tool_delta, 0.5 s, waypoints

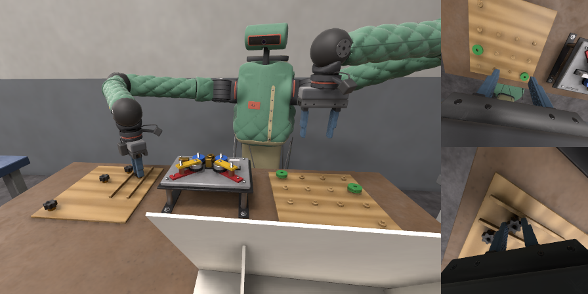R -288 352 638, 1 100 0, 64 0 -77, 28. L 261 186 546, 0 100 0, -100 0 9, 60. Camera 376, 0 38 92, 100 1 0

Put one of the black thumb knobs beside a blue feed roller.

R500501474500500500472 L500500500
